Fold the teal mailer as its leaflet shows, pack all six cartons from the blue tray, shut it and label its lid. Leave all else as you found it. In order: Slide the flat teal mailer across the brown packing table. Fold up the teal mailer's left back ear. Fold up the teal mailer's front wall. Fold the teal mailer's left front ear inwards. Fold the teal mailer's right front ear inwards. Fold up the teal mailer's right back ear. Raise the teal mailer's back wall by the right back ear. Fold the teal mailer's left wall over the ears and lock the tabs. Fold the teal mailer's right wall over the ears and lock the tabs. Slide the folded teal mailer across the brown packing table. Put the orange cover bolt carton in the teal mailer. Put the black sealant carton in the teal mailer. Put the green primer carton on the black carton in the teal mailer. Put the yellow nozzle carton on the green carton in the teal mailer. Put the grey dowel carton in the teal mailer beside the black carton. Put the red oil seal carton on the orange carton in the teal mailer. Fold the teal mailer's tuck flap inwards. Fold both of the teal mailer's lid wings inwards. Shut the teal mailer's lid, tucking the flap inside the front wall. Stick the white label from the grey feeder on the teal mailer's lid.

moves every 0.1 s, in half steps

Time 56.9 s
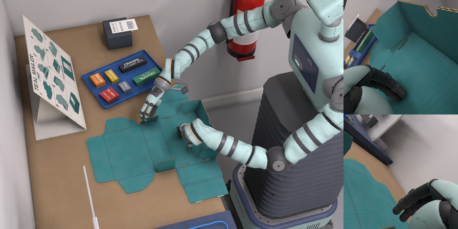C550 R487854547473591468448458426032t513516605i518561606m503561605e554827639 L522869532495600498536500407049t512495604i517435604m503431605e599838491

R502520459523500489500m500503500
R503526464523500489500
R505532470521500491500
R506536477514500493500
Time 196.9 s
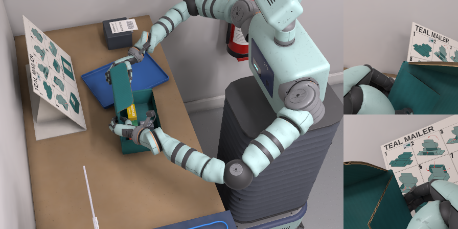C550 R459832572498536407400496501058t513502604i518572605m503573605e530816670 L463832526477538590597497525002t513466602i518451604m504450604e559809457

Rt501512500m500495500 Li499510496m500504498
hold
Rt501511501i499492500 Lt502487495i499511496m500505498
hold
Rt501510501
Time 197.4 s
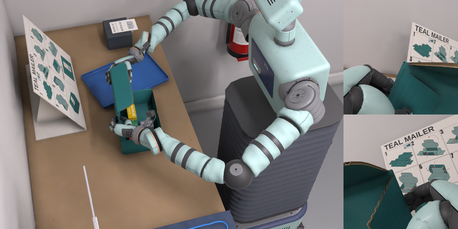C550 R459832572498536407400496501058t513502605i517572605m503573605e530816670 L463832526477538590597498525002t512466603i517451604m503450604e559809457

Rt501513500i500491500
Rt501518499i500488499m500493500
R505496497500500500500t501520499i500487499
Rt501519499 Lt502488495i500510496
Rt501516500i500489500
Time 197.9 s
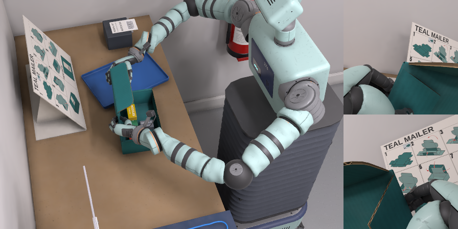C550 R459832572497536407400496501057t513502605i517572605m503572605e530816669 L463832527477538590597498525002t512466603i517451604m503450604e559809457

Rt501514500i500491500m501494500 L503498503t502491497i500507498m500504499
Rt500512500m501495500 L505498503t501497499i500502499m500501499
L507498504t500501500i500499500m500499500
L509498504t500501500i500499500m500499500
L509498504t500502500i500499500m500498500
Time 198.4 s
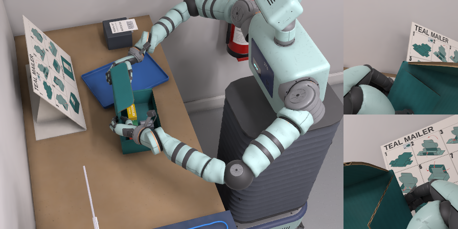C550 R459832572497536407400496501057t513502604i517572605m503572606e530816669 L463832527477538590597498525006t512468603i517449605m503448604e560810457

L509496504t500502500i500498500m500498500
L509496504t500507500i500495500m500494500
L510498503t501516501i500487500m500488500
L510498503t501524500i500480499m500482500
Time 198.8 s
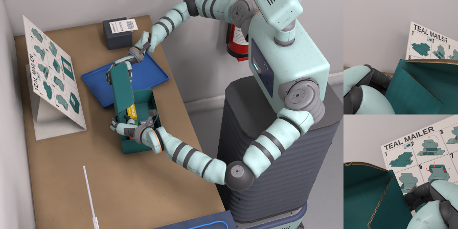C550 R459832572497536407400496501057t513502604i517572605m503572606e530816669 L465832528477538590597497525027t512479604i517439605m503439604e560811456

L510496503t502530499i501481500m500482501
L510496503t502532496i501483500m500482500
L508496500t502530494i501488501m500485500
L508496500t501518496m500491500
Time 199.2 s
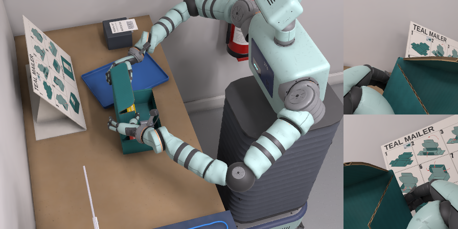C550 R459832572498536407400496501057t513502604i517572605m503572606e530816669 L466832528477538590597497525081t514517600i518418606m503417605e561812456

R502496499 L510496503t499498502i500496500
L510496503t498488505
L508496500t499486505
L508496500t499489503
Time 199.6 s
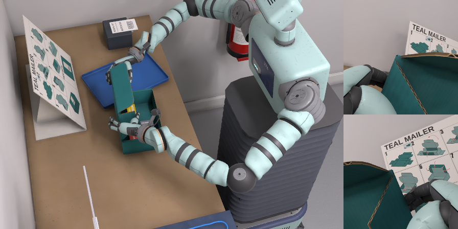C550 R459832572498536407400496501057t513502604i517572605m503572606e530816669 L467832528477538590597498525081t513509604i518415605m503415605e562813456

L508496502t499491502
Rt501509501i500494500m500496500 L508498502
R504498499t500503500i500498500m500499500 L508498502
R507498498t500499500i500501500m500501500 L510496503
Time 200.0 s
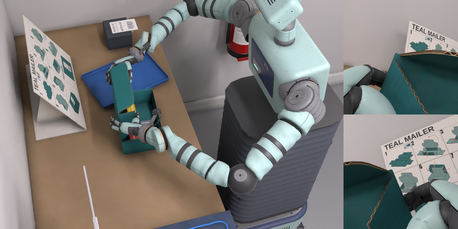C550 R459832572498536407400496501059t513501604i518572605m503573606e530816669 L468832529477538590597498525074t512503605i518415605m503415605e563814456

Rt500499500i500501500m500502500 Lt500499500
R507496498t500498500i500502500m500502500 L508496500t500502500
R507496498t500498500i500502500m500502500 L508496500t501504499
R507496498t500495500i500508500m500507500 L508496500
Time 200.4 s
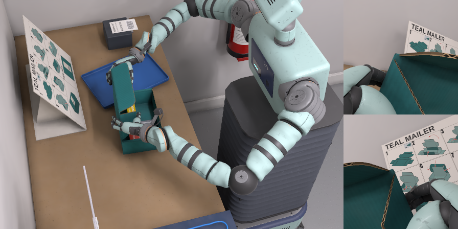C550 R460832571498536407400496501064t513499604i518575605m503575606e531817669 L469831529477538590597497525077t512505605i518415605m503415605e564815455

R506496500t500494500i500510500m500510500 L510496503
R506498500t500496500 L510496503t500501500
R506498500 L508496502
R506496500 L508498502
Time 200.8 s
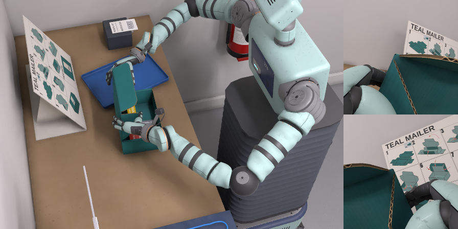C550 R461832571498536407400496501078t513493604i518585605m503585606e531817670 L470831529477538590597497525079t512507604i518415605m503415605e564816455

hold
R504496499 Li500501500
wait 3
Lt501499500
R502496499 L504496501
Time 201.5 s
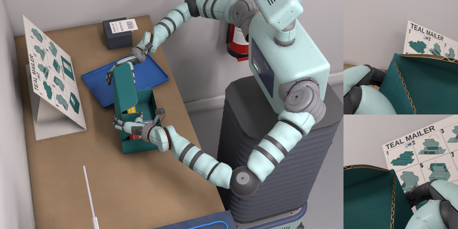C550 R461832571498536407400496501079t513493604i518585605m503585606e531817670 L471832529477538590597497525078t513506605i518416605m503415605e565816455

hold
R504496499 L504496501
hold
hold
L504496501
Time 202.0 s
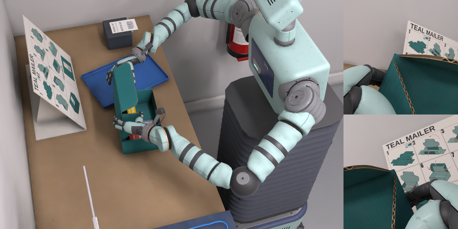C550 R461832571498536407400496501079t513493604i518585605m503585606e532818670 L471831529477538590597497525078t513506604i518415605m503415605e565816455

R499496520 L509496482
R492496556 L516496446
R492490577 L525496422t500494500m500506500
R498478578 L529496415t500488500m500511500
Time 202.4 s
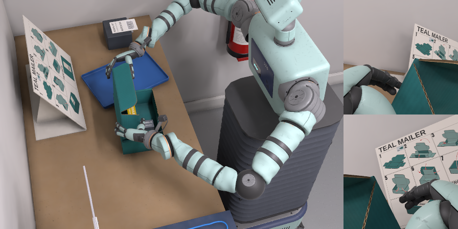C550 R460831582498536407400496501079t513494604i518585605m503585606e533808676 L473831519477538590597497525075t513504605i518416605m503417605e569810448

R508458564504500501500t500506500i500494500m500496499 L545498431500502500500t499488500m500512500e543452454
R518434540512498501500t500512500i500489500m500490499 L573504459499502502500t499489500m500512500e560486460
R524428512520496501500t500511500i500490500m500489500 L575508483492508506500t500488500m500512500e559512472
R518436488531494502500t500505500i500498500m500498500e489396489 L554510500484518512500t500496500i500501500m500505500e537530491
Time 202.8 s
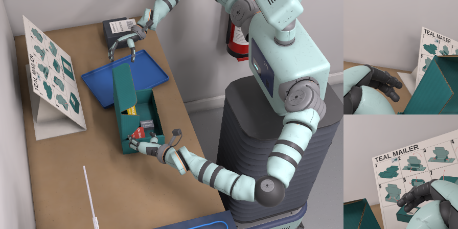C550 R462820591498544410400495499059t513504605i518575605m503576605e536785682 L486833508478540589597500523053t513489605i518416605m503432605e581805439

R508444477536494503500i500499500m500499500e481414478 L530510510481524518500t501492499i500509501e519544507
R505446474536496503500t500504500i500498500m500499500e483442479 L515510512478524519500t500500499i500502500m500502500e509548515
R507448473537494501500t500512500i500493500m500495500 L511510513478524519500t500497500i500506500m500505500e502544517
R509446473539494502500t500501500i500500499m500499500 L513510514478524519500t499498500i500509499
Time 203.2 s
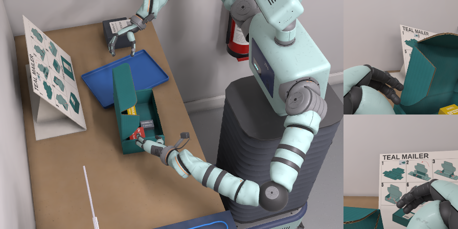C550 R463809587501567425400494494052t513509605i518572606m503574605e533770678 L490836510488551585599516504044t513485604i518421606m503436605e584814441

R510446472538494504500i500501500m500499500 L513508514478524519500i500511500
R506450469536494503500 L511508513478524521500t500498500i500511500
R502460461536494503500m500499500 L510510511478524521500t500501500i500505500m500501500
R500468454538494504500 L510510511478524519500t501492499i500504500m500504499
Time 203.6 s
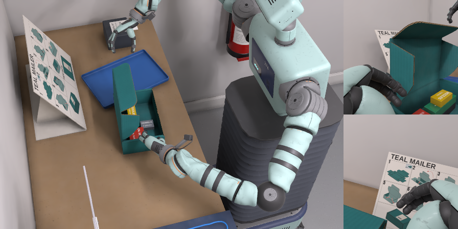C550 R464800581502585447401494488054t513507605i518573606m503573605e525767671 L493839513494564577594530483034t513483604i518434605m503439605e583819444

R499480442539496502500 L511510513476524519500t500500501i500502500m500501500
R494494428536496503500 L511508513476524519500t500500501
R492506419536494503500 L511508511478524519500t500494499i500507499m500501500
R492514413538494504500 L511510511478522519500t500501500i500504500m500499500
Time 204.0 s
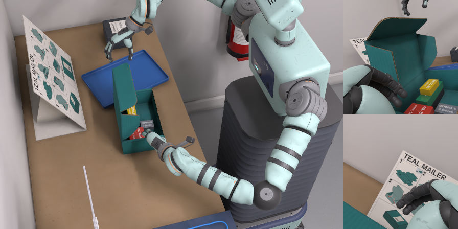C550 R462799566502596473402497482054t513507605i518573606m503573605e512765652 L495842515497575566584538460029t513480605i518437605m503441605e581821446

R491518409538496504500 L511510513478522519500
R489518408536496505500 L513508514478524519500
R493514432528496505500 L513508512478524519500
R500506469514498504500 L513510514478524519500
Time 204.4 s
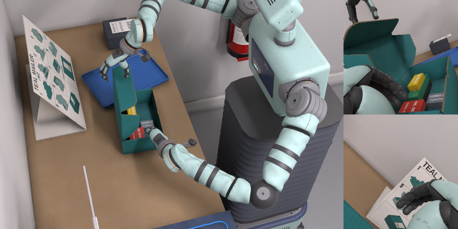C550 R460804549501600499402500478054t513507605i518573606m503573605e504763627 L497846517496585553569541440029t513482605i518440605m503440605e579822448

L512510516476524519500
L512508518476522519500
L509506513482518514500
L505502505
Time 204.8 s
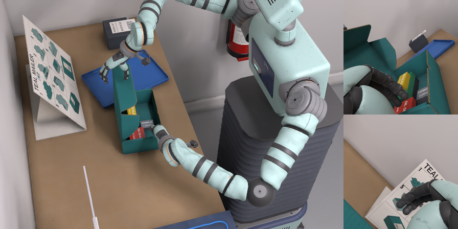C550 R460804548500600500402500478054t513507605i518573606m503573605e504763626 L499848520492591540552538424030t513482605i518440605m503440605e577822449

hold
hold
R502498501
R501508502 L501502502
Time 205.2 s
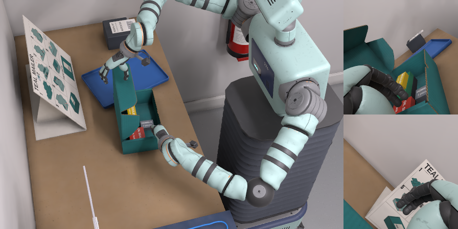C550 R460804548500600500402500478054t513507605i518573606m503573605e504763626 L499849520492591540552538423030t513482605i518440605m503440605e577822449

R499524502 L501514502
R508532502501502498500 L502522501
R525530507 L500524500
R541524511t500498500i500501500m500501500 L500516500499500502500
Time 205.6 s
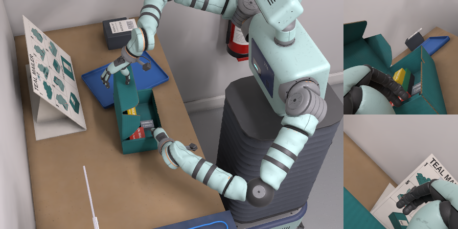C550 R462810549501600500402501479054t513506605i518573606m503573605e503765627 L498853520492591540552538423030t513482605i518440605m503440605e577824451

R548522513
R547528510 Lm500500501
R539536508
R535538509t500499500e499510510
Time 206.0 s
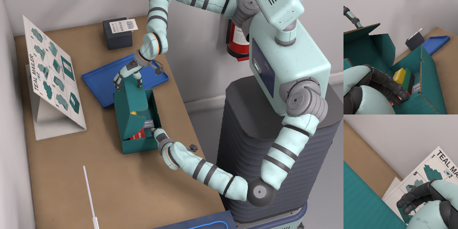C550 R471817551500600500402500479055t513506605i518574606m503573605e504766630 L499853520491591540551539423030t513482605i518440605m503439604e577825451

R535540509t500507500i500496500m500497500e498512506 L501506502
R533544509t501516499i500490500m500494500e497518503 Lm500501502
R527548507t501526496i500484499m500491499e496520499
R521548506499500504500t502527495i500483498m500491499
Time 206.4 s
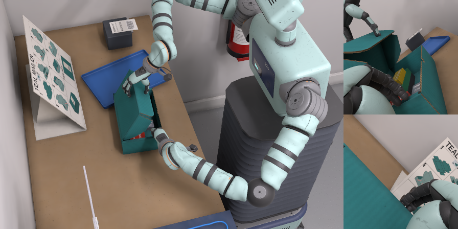C550 R478826552500600500402500479041t513515604i518567606m503569605e503769631 L499853520490591540551539423030t513482605i518440605m504439605e577825451

R519544505497500512500t501514497i500491499m500495499
R519540505496500522500t500513497i500490498m500492499
R517536505494500530500t500506499i500496500m500495500
R515532506493500533500t500503499i500498500m500499500 Lm500502501
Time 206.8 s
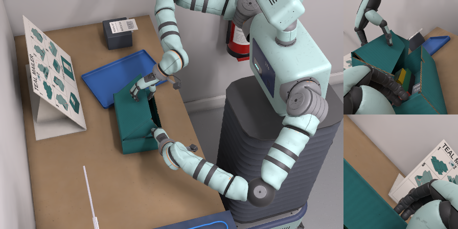C550 R482834553484599497404483479027t513520604i518559604m503561604e502775631 L499853520490591540551539424030t513482605i518440605m504438605e577825451

R517536507493500533500t500501500i500502501m500503501
R519540505493500535500i500502500m500503500
R521544506493500535500t501502500i500502500m500503500
R520540503494500523500m500501500e503568490
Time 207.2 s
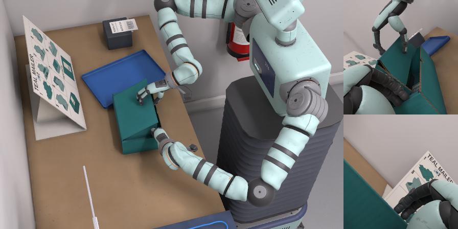C550 R486842554459591491411458481033t513517604i518562604m503564604e502786628 L499853520490591540551539423030t513482605i518440605m504439605e577825451

R518528503499500504500i500501500m500502500
R514516502504500486500t501496500i500507500m500507500
R510506501505500472500t501489500i500512500m500512500
R506502500507500467500t501495500i500506501m500506501
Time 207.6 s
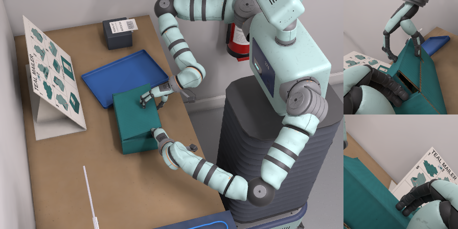C550 R490847555466594492408465480047t513511605i517570605m503572604e502789629 L498853520490591540551539423030t513482605i518440605m504440605e577825451

R506504500508500463500t500492500i500510501m500507501
R504506501509500465500
R504508501509500467500i501506500m501503500
R502514501505500472500i500499500
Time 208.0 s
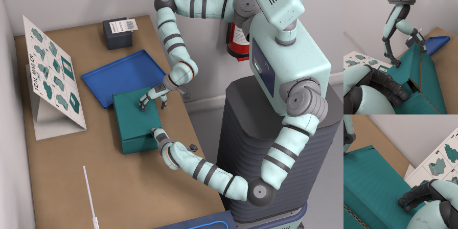C550 R492849555491600499403491479063t513504605i518580606m503579605e502785630 L499853520490591540551539423030t513482605i518440605m504440605e577825451

R502516501503500482500i500496500
R502514501501500490500
Rm500499500 Lm499500501
Rm500498500
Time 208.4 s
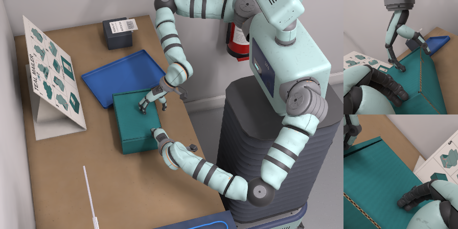C550 R492851555500600500402500479062t513503605i518576606m504580605e502786630 L499853520490591540551539423030t513482605i518440605m503440605e577825451

hold
Rm500497501
E492499
Rm500497501 E467498
Rm500497500 E435495
E407493
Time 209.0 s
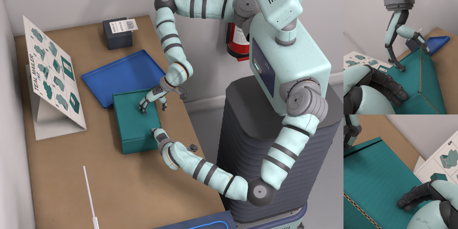C550 R492851555500600500402500479062t513503605i518576606m503579605e502786630 L499853520490591540551539423030t513482605i518440605m503439605e577825451

Rm500496500 E396492
E406493
Lm500500501 E434495
hold
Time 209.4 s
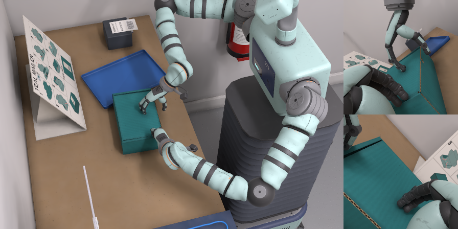C550 R492851555500600500402500479061t513503605i518576606m504578605e502786630 L499853520490591540551539423030t513482605i518440605m503439605e577825451

R501500502
L501506502499500498500
hold
hold
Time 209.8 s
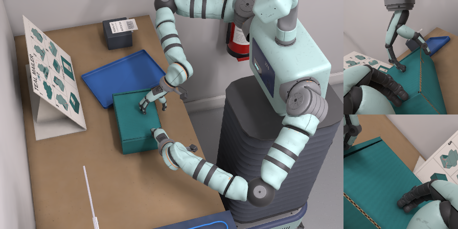C550 R492851555500600500402500479061t513503605i518576606m504577605e502786630 L499853520491591541551539424030t513482605i518440605m503439605e577825451

hold
Rm500499500
Re502522506
Re507562515
Re514590518
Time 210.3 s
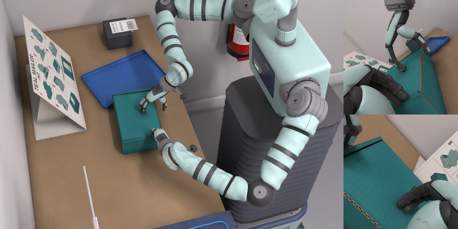C550 R492851555500600500402500479061t513503605i518576606m504577605e503792632 L499853520490591541551539424030t513482605i518440605m503439605e577825451

Re522600516
Re530602509
Re536604501
Rm500501500e544604492 Lm500499501
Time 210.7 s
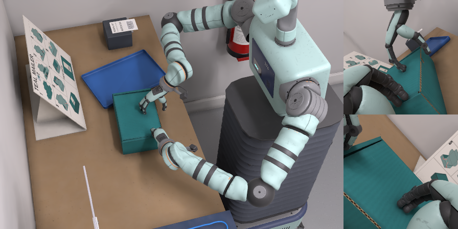C550 R492851555500600500402500479060t513503605i518576606m504576605e508813634 L499853520491591541551539424030t513482605i518440605m504440605e577825451

Re549600484
Re537568484
L503506501
hold
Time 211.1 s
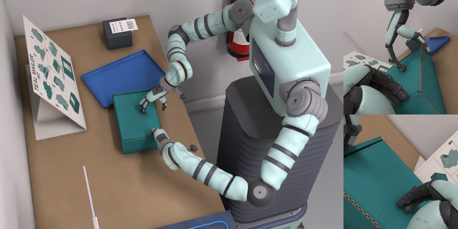C550 R492851555500600500402500479061t513503605i518576606m504577605e515827632 L499853520490591540551539424030t513482605i518440605m504439605e577825451

hold
R506474506t500504500i500497500m500496501 L505482503t500501500i500498500m499499501
R509452516t500509500i500492500m500490501 L506460504497498497500t500502500i500497500m499497501
R504460551t500512500i500489500m500488500 L495452510492490494500t500508500i500492500m500492500
